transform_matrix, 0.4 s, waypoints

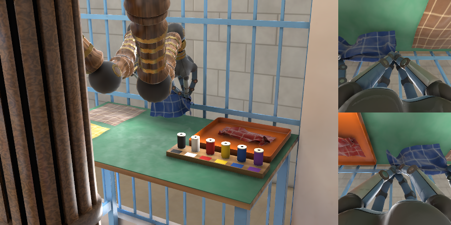R 771 46 138, 32 0 -95, 66 72 22, 0, tips 0 -4 181, 9 4 177, -2 14 175, -10 3 180. L 769 227 138, 32 0 -95, -68 70 -23, 0, tips 0 7 182, 10 -1 184, -1 -11 184, -10 -1 182. Base. Camera -643 -750 618, 80 50 -33, 52 -85 -2
right matrix: -0.682 0.660 0.315 0.771 0.697 0.718 0.004 0.046 -0.224 0.222 -0.949 0.138; gripper: 0.000; thumb: 0.000 -0.004 0.181; index: 0.009 0.004 0.177; middle: -0.002 0.014 0.175; ring: -0.010 0.003 0.180
left matrix: -0.658 -0.680 0.323 0.769 -0.718 0.696 0.004 0.227 -0.228 -0.230 -0.946 0.138; gripper: 0.000; thumb: 0.000 0.007 0.182; index: 0.010 -0.001 0.184; middle: -0.001 -0.011 0.184; ring: -0.010 -0.001 0.182
base: 0.000 0.000 0.000

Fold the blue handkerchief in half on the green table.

right matrix: -0.675 0.653 0.344 0.771 0.697 0.717 0.007 0.045 -0.242 0.245 -0.939 0.153; thumb: 0.000 0.025 0.162; index: -0.023 0.000 0.153; middle: 0.000 -0.012 0.157; ring: 0.027 0.000 0.150
left matrix: -0.652 -0.675 0.344 0.769 -0.719 0.695 0.001 0.226 -0.240 -0.247 -0.939 0.153; thumb: 0.000 -0.026 0.161; index: -0.039 0.000 0.150; middle: 0.000 0.036 0.150; ring: 0.032 0.000 0.149
